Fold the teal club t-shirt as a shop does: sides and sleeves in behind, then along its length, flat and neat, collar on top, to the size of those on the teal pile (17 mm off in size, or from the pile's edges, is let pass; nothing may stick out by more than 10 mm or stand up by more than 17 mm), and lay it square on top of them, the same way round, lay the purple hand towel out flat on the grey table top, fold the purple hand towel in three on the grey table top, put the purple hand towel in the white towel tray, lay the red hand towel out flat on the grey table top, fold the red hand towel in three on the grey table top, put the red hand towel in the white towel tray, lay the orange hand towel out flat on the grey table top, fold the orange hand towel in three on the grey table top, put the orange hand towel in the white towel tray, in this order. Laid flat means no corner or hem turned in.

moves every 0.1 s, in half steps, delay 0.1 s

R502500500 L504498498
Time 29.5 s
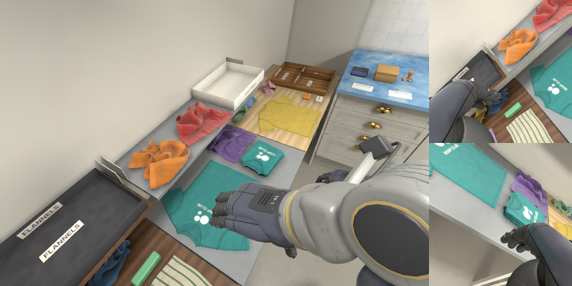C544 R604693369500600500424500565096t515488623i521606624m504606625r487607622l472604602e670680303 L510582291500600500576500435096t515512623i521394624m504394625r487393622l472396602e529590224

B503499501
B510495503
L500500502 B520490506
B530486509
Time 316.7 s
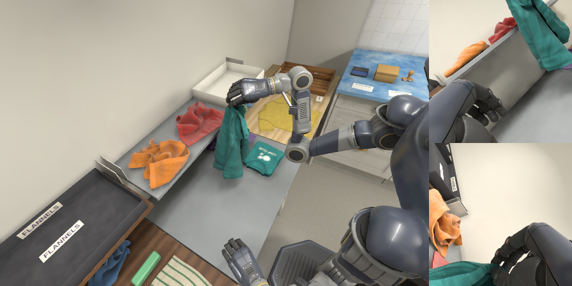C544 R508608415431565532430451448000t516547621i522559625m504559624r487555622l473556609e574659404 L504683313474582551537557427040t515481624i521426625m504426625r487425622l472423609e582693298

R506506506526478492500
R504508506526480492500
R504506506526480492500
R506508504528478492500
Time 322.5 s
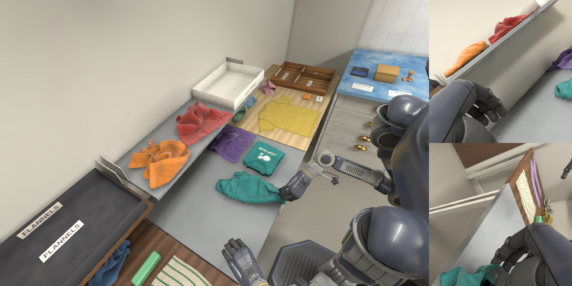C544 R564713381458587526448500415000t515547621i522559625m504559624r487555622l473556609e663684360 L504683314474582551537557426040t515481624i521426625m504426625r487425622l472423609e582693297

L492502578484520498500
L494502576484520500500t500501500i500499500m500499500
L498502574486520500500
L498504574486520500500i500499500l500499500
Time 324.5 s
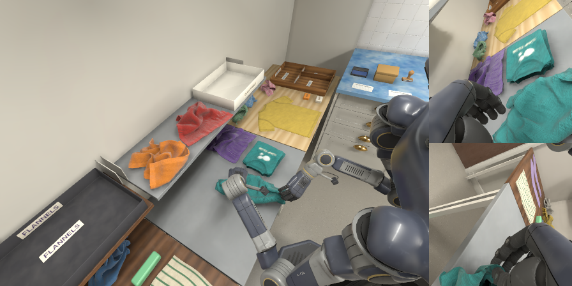C544 R564713381458587526448500415000t515547621i522559625m504559624r487555622l473556609e663684360 L514695389495599512470511405048t515484624i521422625m504422625r487421621l472419609e530680296

L530520560494516504500
L532520558494518504500t500501500r500499500l501499500e476472548
L534522558492518504500
L534522552492516504500
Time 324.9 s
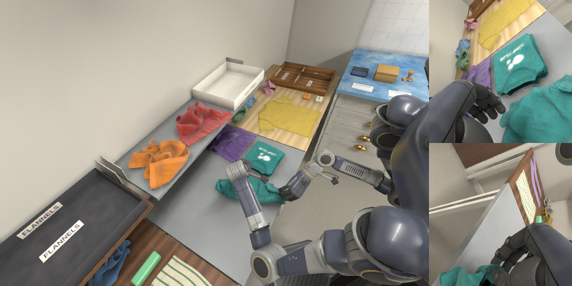C544 R564713381458587526448500415000t515547621i522559625m504559624r487555622l473556609e663684360 L521700402494600507458504409049t514485624i521421625m504421626r487420621l472418609e525674307

L522512532
L508502508500502502500
hold
hold
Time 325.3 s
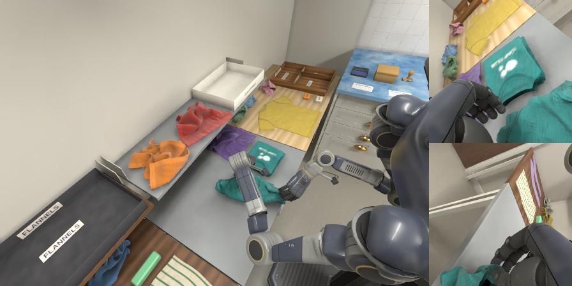C544 R564713381458587526448500415000t515547621i522559625m504559624r487555622l473556609e664684360 L524703408492600504453500412050t514485624i521421625m504421625r487420621l473418609e525672311

hold
hold
hold
L500500498
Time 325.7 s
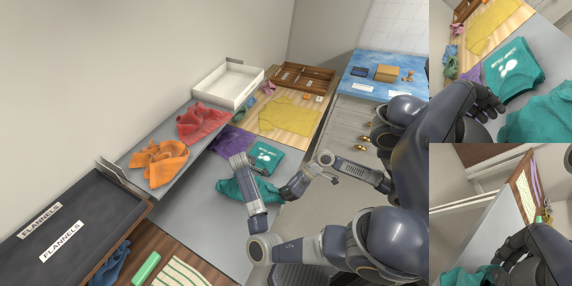C544 R564713381458587526448500415000t515547621i522559625m504559624r487555622l473556609e664684360 L524703408492600504453500412050t514485624i521421625m504421625r487420621l473418609e525672311

hold
hold
hold
L518520514500502498500
L534542528498504498500
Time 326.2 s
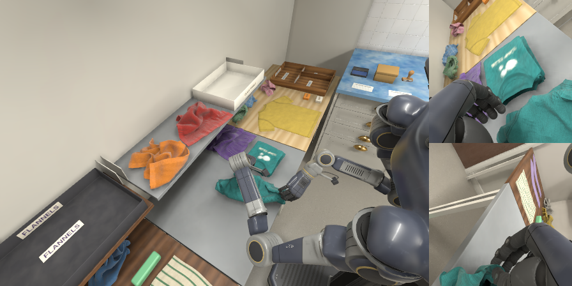C544 R564713381458587526448500415000t515547621i522559625m504559624r487555622l473556609e663684360 L524703408493600505453500412050t514485624i521421625m504421625r487420621l473418609e526672312

L540548532
L536544530500502500500
L530542526500504498500
L524540520500504498500
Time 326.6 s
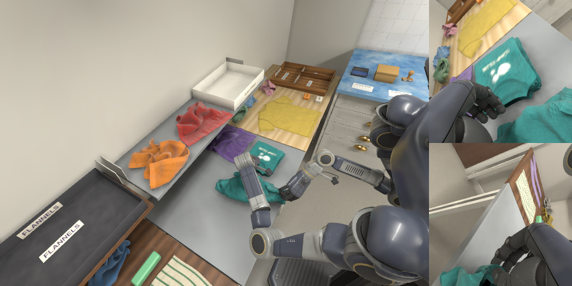C544 R564713381458587526448500415000t515547621i522559625m504559624r487555622l473556609e663684360 L532714415494600503450500413050t514485624i521421625m504421625r487420621l473418609e529673318

L516534514500504498500
L512532508
L506530502
L502530498
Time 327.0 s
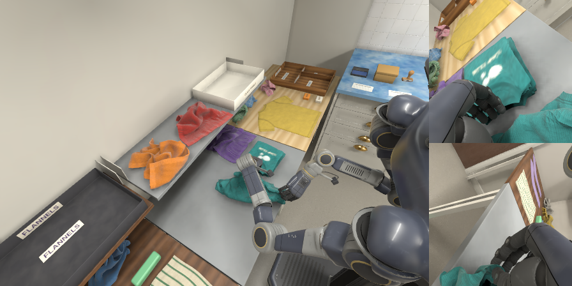C544 R564713381458587526448500415000t515547621i522559625m504559624r487555622l473556609e663684360 L535723418495600503448500414050t514485624i521421625m504421626r487420621l473418609e531673320

L502528498
L502524498
L500518498
L500512498
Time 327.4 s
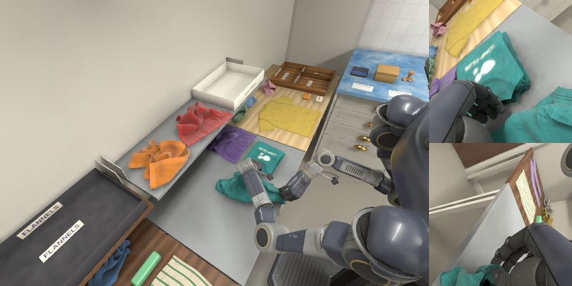C544 R564713381458587526448500415000t515547621i522559625m504559624r487555622l473556609e664684360 L535728418495600503448500414050t514485624i521421625m504421625r487420621l473418609e533674320

hold
hold
Lt501499500r500503500l500503500
L502500498t501494500i500503500m500502500r500507500l500506500
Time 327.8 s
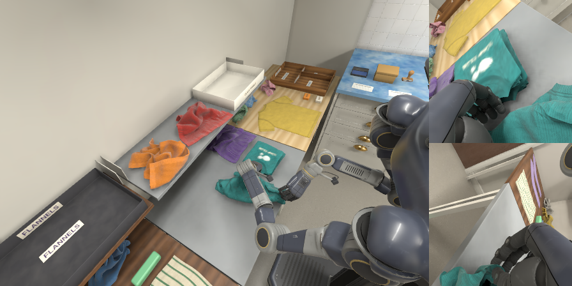C544 R564713381458587526448500415000t515547621i522559625m504559624r487555622l473556609e663684360 L535729418495600503448500414049t515485624i521421625m504421625r487421621l473419609e533675320

Lt500496500m500504500r500503500l500502500
Lt500497500i500502500m500502500r500504500l500504500
Lt500491498i500505499m500503499r500504500l500504500
Lt500498500i500502500m500501500l500505500
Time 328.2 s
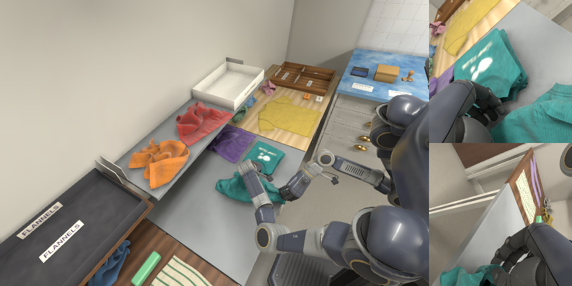C544 R564713381458587526448500415000t515547621i522559625m504559624r487555622l473556609e663684360 L535729418495600503448500414040t515480624i521425625m504424625r487427622l473425609e533675320

Lt500493499i500504500m500503500r500503500
Lt500502500i500499500m500500501l500502500
Lt500495500i500503500m500502500r500502500l500502500
Lt500503501i500501500m500502500r500498500l500498500
Lt500497500i500502500m500502499r500502500l500502500
Lt500501501i500502501m500503500r500501500l500501500
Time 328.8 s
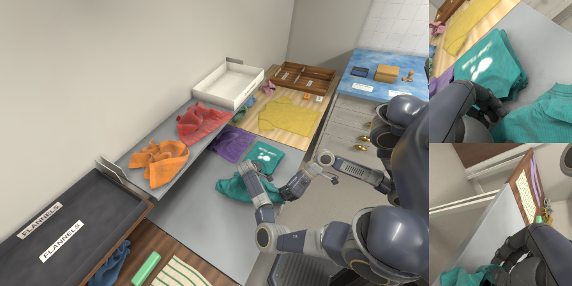C544 R564713381458587526448500415000t515547621i522559625m504559624r487555622l473556609e663684360 L535729418495600503448500414033t515476624i521428625m504427625r487429622l473427609e533675320

Lt500496500i500502500m500501500r500504500l500504500
Lt501489498i500505499m500503500
Lt501482495i500509497m500505498r500504500l500504500
Li500508498m500506498
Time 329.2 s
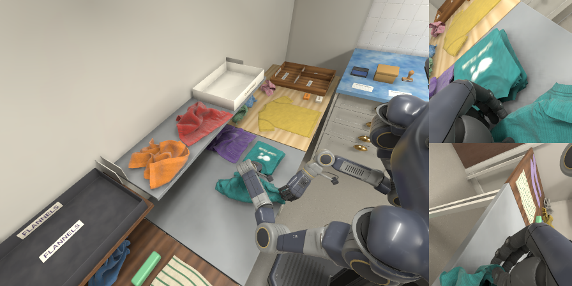C544 R564713381458587526448500415000t515547621i522559625m504559624r487555622l473556609e663684360 L535729418495600503448500414018t516465622i521434624m504431625r487433622l473431609e533675320

Lt501491497i500506499r500503500l500503500
Lm500503500
Lt500498500i500502500r500502500l500502500
Lt500498500i500502500m500502500r500502500l500502500
Lt500498500i500502500m500502500r500502500l500502500
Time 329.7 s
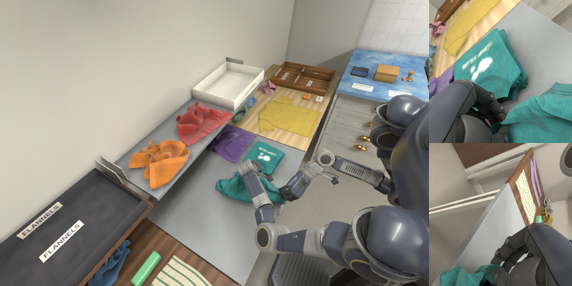C544 R564713381458587526448500415000t515547621i522559625m504559624r487555622l473556609e663684360 L535729418495600503448500414003t517456620i521441623m504437624r487437621l472436609e533675320

Lt500497500i500503500m500503500r500503500l500502500
Lt500497499l500503500
Lt500496499i500504499m500502500r500502500
Lm500502500r500502500l500503500
Lt500496499i499505499m500502500r500502500
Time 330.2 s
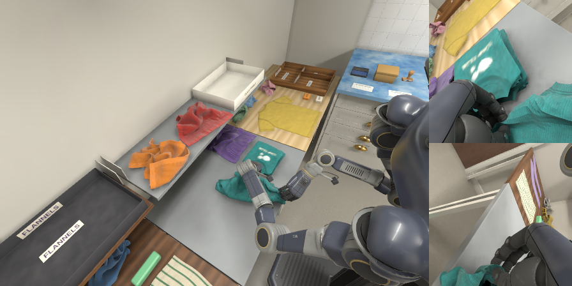C544 R564713381458587526448500415000t515547621i522559625m504559624r487555622l473556609e663684360 L535729418495600503448500414000t516455621i521441624m504440624r487442622l472440609e533675320

Lt500495499m500502500r500502500
Ll500501500
Lt500494498i500506498m500502500r500502500l500501500
Lt500494498i500507498m500502500l500502500
Lt500493498r500502500
Li500508498m500502500
Lm500502499l500501500
Lt501492497i500509497m500503499r500501500l500502500
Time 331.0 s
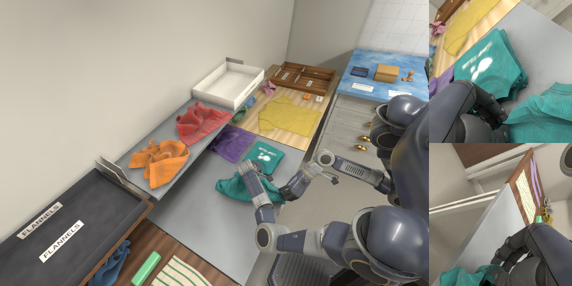C544 R564713381458587526448500415000t515547621i522559625m504559624r487555622l473556609e663684360 L535729418495600503448500414000t517455622i522441625m504443624r487445622l472444609e533675320

Lr500502500
Li499509497
L500494498
L494478496
L490462494
L488456494e480486498
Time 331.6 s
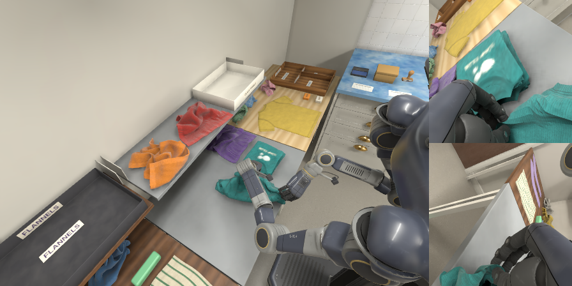C544 R564713381458587526448500415000t515547621i522559625m504559624r487555622l473556609e663684360 L534725418495600503448500414000t516455622i521441625m504444624r487446622l472444609e532674319

L488454494
L488454492
L490456492
L488456494
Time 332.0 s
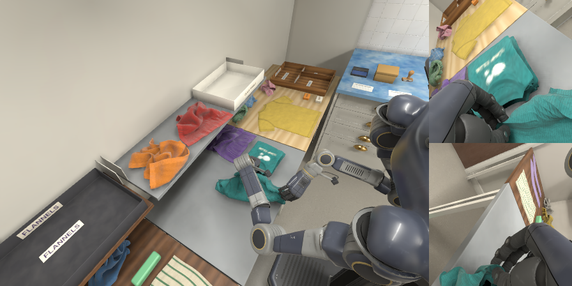C544 R564713381458587526448500415000t515547621i522559625m504559624r487555622l473556609e664684360 L531715416495600503448500414000t516455622i521441625m504444624r487446622l472444609e528672318

L488456494
L488454494
L488454494
L490456492
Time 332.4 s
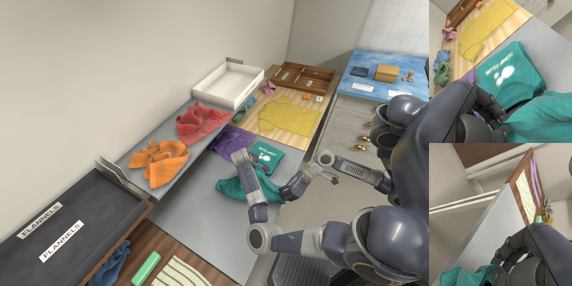C544 R564713381458587526448500415000t515547621i522559625m504559624r487555622l473556609e664684360 L528706415495600503448500414000t516455622i521441625m504444624r487446622l472444609e525669319

L490460492
L494476496
L500492498
hold
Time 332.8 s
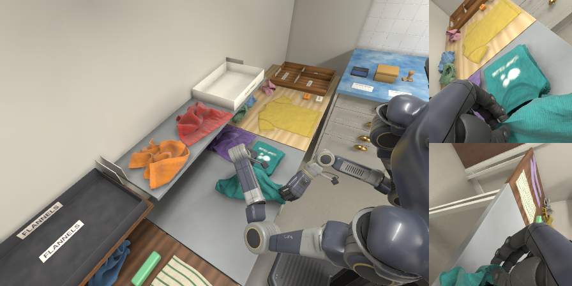C544 R564713381458587526448500415000t515547621i522559625m504559624r487555622l473556609e664684360 L527700415495600503448500414000t516455622i521441625m504444624r487446622l472444609e524667319

hold
hold
hold
hold
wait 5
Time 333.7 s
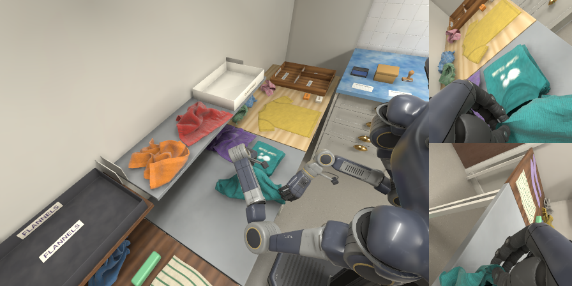C544 R564713381458587526448500415000t515547621i522559625m504559624r487555622l473556609e664684360 L527700415495600503448500414000t516455622i521441625m504444624r487446622l472444609e524668319

L500524498
L500550498
L502558496
L500554496
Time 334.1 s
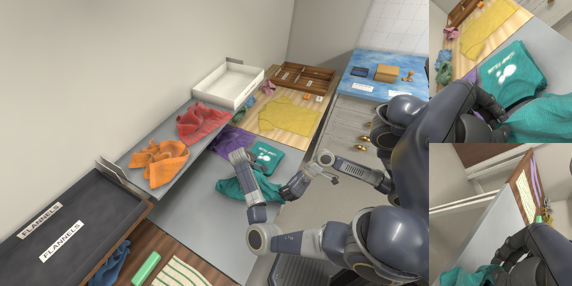C544 R564713381458587526448500415000t515547621i522559625m504559624r487555622l473556609e664684360 L527711414496600503448500414000t516455622i521441625m504444624r487446622l472444609e526670318

L500550494
L498542492
L496538490
L494534488e500506492
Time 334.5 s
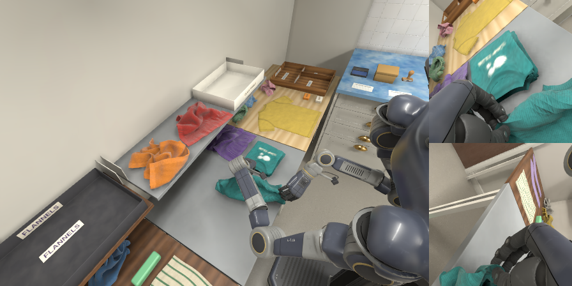C544 R564713381458587526448500415000t515547621i522559625m504559624r487555622l473556609e664684360 L526719413495600503448500414000t516455622i521441625m504444624r487446622l472444609e529673316

L490530482
L486528476
L484526472
L482522468
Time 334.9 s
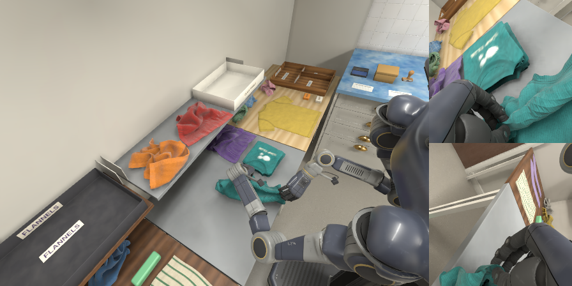C544 R564713381458587526448500415000t515547621i522559625m504559624r487555622l473556609e663684360 L523726409495600503448500414000t516455622i521441625m504444624r487446622l472444609e529675312

L478518464
L478512466
L488506478
hold
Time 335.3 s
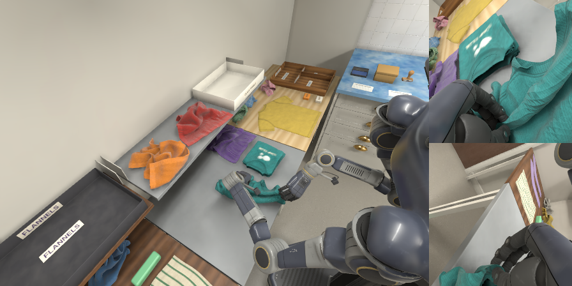C544 R564713381458587526448500415000t515547621i522559625m504559624r487555622l473556609e663684360 L519729402495600503448501414000t516455622i521441625m504444624r487446622l472444609e530677308

L502500498
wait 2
Lt500493497
Lt500495498i500507498m500501500
Lt500496499
Lt499500500i500505499m500499501r500498500l500498500
L500498498t499507502i500501500m500498501r500495500l500495500
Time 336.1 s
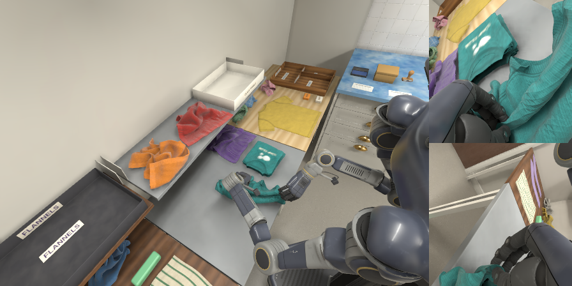C544 R564713381458587526448500415000t515547621i522559625m504559624r487555622l473556609e663684360 L519729402495600503448500414000t516455622i521441625m504444624r487446622l472444609e530678308

Lt499510502i500499500m500497501r500494500l500494500
Lt499510502r500495500
L502498500m500498500
Lt500505500i500497500m500496500r500496500l500496500
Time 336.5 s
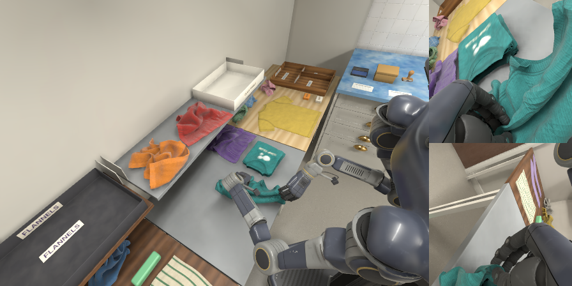C544 R564713381458587526448500415000t515547621i522559625m504559624r487555622l473556609e663684360 L519729402495600503448500414010t515466624i521441625m504441625r487440621l472438609e530677308

Lt500503500
L500498498
hold
Lt500503500i500497500m500497500r500497500l501497500
L502496500
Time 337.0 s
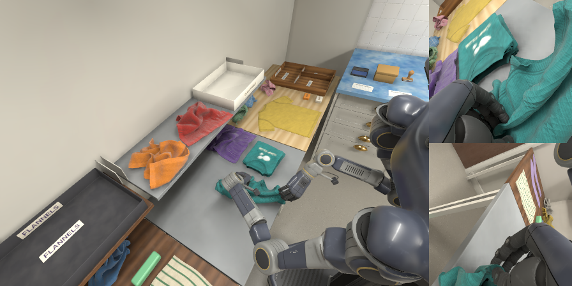C544 R564713381458587526448500415000t515547621i522559625m504559624r487555622l473556609e663684360 L519729402495600503448500414017t515469624i521437625m504437625r487436621l472434609e530677308

L502494500t500504500i500495500m500496500r500496500l500496500
L502490500t500504500m500496500r500496500l500497500
L502484502t500504500i500496500m500495500r500496500l500496500
L504476506t500505500i500496500m500495500r500496500l500496500
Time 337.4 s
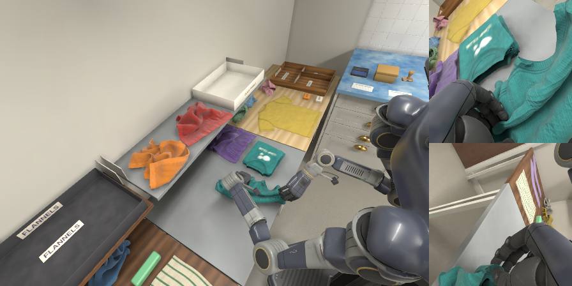C544 R564713381458587526448500415000t515547621i522559625m504559624r487555622l473556609e663684360 L519727402495600503448500414027t515474624i521432625m504432625r487431621l473429609e530677308

L506468508i500496500m500496500r500496500l500496500
L506462510t500505500i500495500m500496500r500496500l500495500
L506458512t501504500i500496500m500496500r500496500
L508452514t501505500i500495500m500495500r500495500l500495500
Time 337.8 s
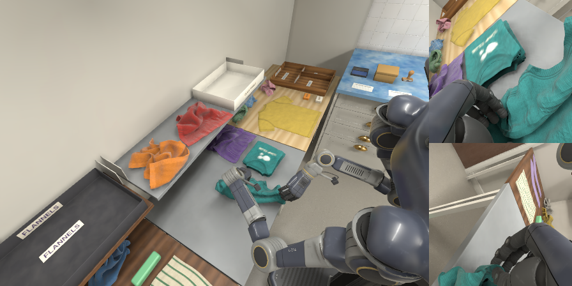C544 R564713381458587526448500415000t515547621i522559625m504559624r487555622l473556609e663684360 L520720405495600503448500414036t514479624i521427625m504427625r487427622l472424610e528675310

L508454514
L504472508
hold
hold
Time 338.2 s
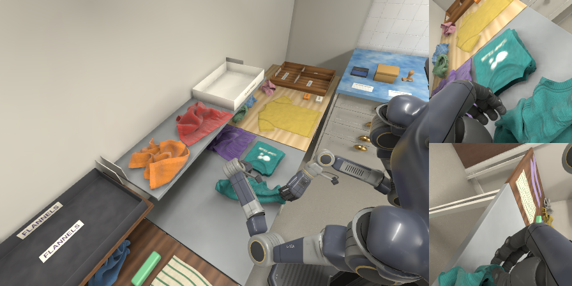C544 R564713381458587526448500415000t515547621i522559625m504559624r487555622l473556609e663684360 L521713407495600503448500414044t515483624i521423625m504423625r487423622l472421610e526673312

L528510508t500498500i500501500r500502500l500502500
L554522518500498500500i500503500m500503500r500503500e514508508
L562526520t500494500m500501500l500503500e516510508
L552524518500496500500t500497500i500503500m500502500r500503500e516510508
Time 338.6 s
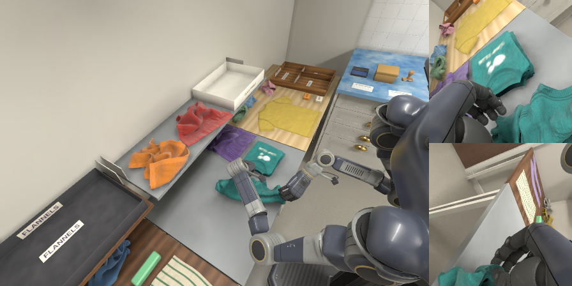C544 R564713381458587526448500415000t515547621i522559625m504559624r487555622l473556609e664684360 L528716410495600503449500414041t515481624i521425625m504424625r487425622l472422610e529675313

L538526512t500497500l500502500
L526526506t500492498i499505499m500503499
L512526502502498500500t500499500i500501500m500500501
L504528500t499503500m500502500
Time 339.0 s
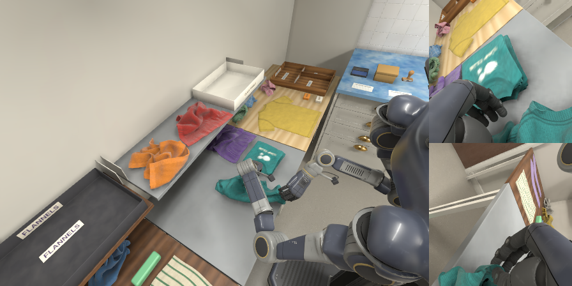C544 R564713381458587526448500415000t515547621i522559625m504559624r487555622l473556609e663684360 L535722412495600503451500413031t516474623i521429625m504427625r487427622l472424610e532677314

L502528498
L502526498500500500500i500499500
L500520498
L500514498
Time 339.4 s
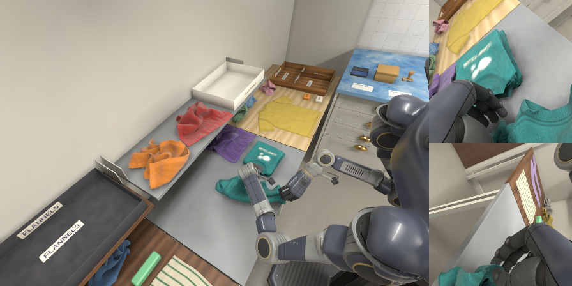C544 R564713381458587526448500415000t515547621i522559625m504559624r487555622l473556609e663684360 L535728412496600503451500413036t515479624i521428625m504428625r487427622l472425610e533678314

hold
hold
Lt500498500i500502500m500502500r500502500l500503500
Lt501496500m500501500r500506500l500506500
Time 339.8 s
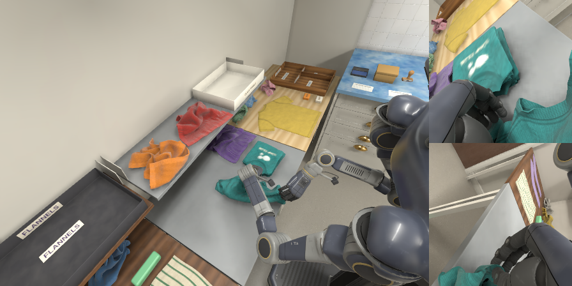C544 R564713381458587526448500415000t515547621i522559625m504559624r487555622l473556609e663684360 L535730412496600503451500413036t515479624i521428625m504428625r487427622l472425610e533678314

Lt500498500m500501500r500502500l500502500
Lt500495499i500503499m500501500r500505500l500504500
Lt500499500i500502500m500502500r501500500l500500499
Lt500498500m500500501r500503500l500503500
Lt501493499i500504500m500501500r500502500l500503500
Lt500499500i500501500r500503500
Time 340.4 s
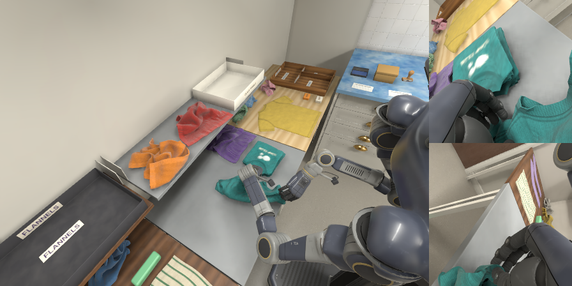C544 R564713381458587526448500415000t515547621i522559625m504559624r487555622l473556609e663684360 L535730412496600503451500413028t515474624i521431625m504430625r488433622l472431609e533678314

L502500500t500494499i500504499m500503499r500503500l500503500
Lt500502501i500499500m500500501r500501500l500501500
Lt500495499i500503499m500501500r500501500l500501500
Lt501489497i499506499m500503499r500501500l500501500
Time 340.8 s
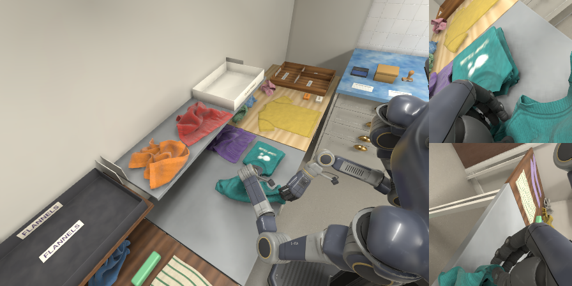C544 R564713381458587526448500415000t515547621i522559625m504559624r487555622l473556609e663684360 L535730412496600503451500413023t515470623i521434625m504431625r488436622l472434609e533678314

Lt501485495i499509498m500505498r500502500l500502500
hold
Lt500494498i500504499m500503499r500502500l501502500
Lt500497500i500503500m500502500r500502500l501502500
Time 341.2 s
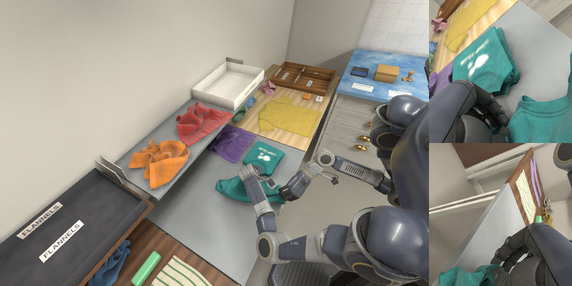C544 R564713381458587526448500415000t515547621i522559625m504559624r487555622l473556609e663684360 L535730413496600503451500413002t516456619i520443623m504436623r488438622l472436609e533678314

Lm500502500r500502500l500502500
Lt500497499i500503499m500502500r500502500l500502500
Lt500496499i500504499m500503500r500503500l500503500
hold
Lm500502500
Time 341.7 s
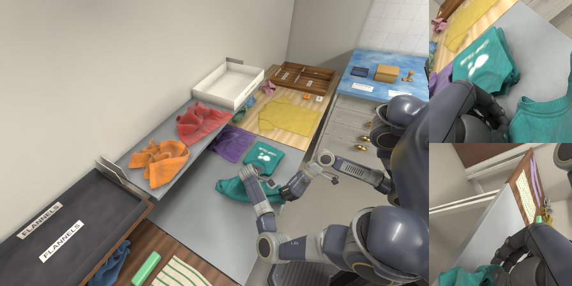C544 R564713381458587526448500415000t515547621i522559625m504559624r487555622l473556609e663684360 L535730412496600503451500413000t516454620i520444623m504440624r488442622l473440609e533678314

Lt501496499i500504499m500502500r500502500l500502500
Li500505499m500502500
Lt501496499r500502500
Lt501495499i500506499m500502500r500502500l500501500
Li500506498l500502500
Lt501494498i500507498m500502500r500502500
Lt501493498m500502500r500502500l500502500
Li499507497l500502500
Lt501493497i499508497m500502499r500502500
